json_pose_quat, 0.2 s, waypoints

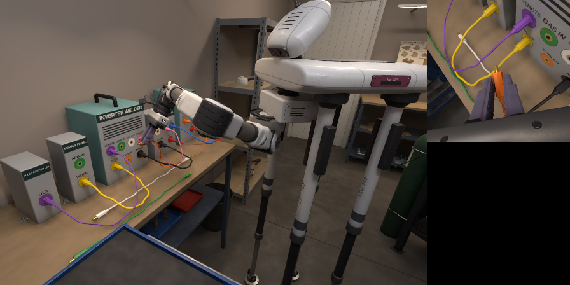R 705 -93 201, 53 22 -82, 37 -93 -1, 14. Base. Camera 610 783 558, -19 -90 -39, -98 19 3
{"arm": {"position": [0.705, -0.093, 0.201], "rotation": [0.061, -0.937, -0.179, -0.293], "gripper": 0.014}, "base": [0.000, 0.000, 0.000]}

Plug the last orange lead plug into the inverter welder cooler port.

{"arm": {"position": [0.702, -0.094, 0.155], "rotation": [0.013, -0.955, -0.035, -0.296], "gripper": 0.000}}
